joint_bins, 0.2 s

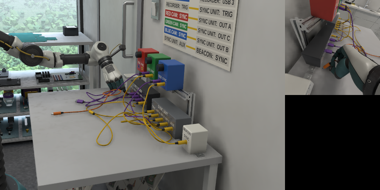R joints 55 4 38 -42 -79 117, 657 -399 28, 38 -15 -91, -29 -96 4, 0, tips 17 41 104, 19 51 107, 7 45 63, -11 43 56, -22 42 51. Torso joints 292. Base. Camera -38 -1671 494, 50 80 -31, 85 -52 3

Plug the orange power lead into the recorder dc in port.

126 128 134 128 125 126 2 127 127 130 128 128 129 128 128 128 128 128 128 128 128 128 128 129 128 128
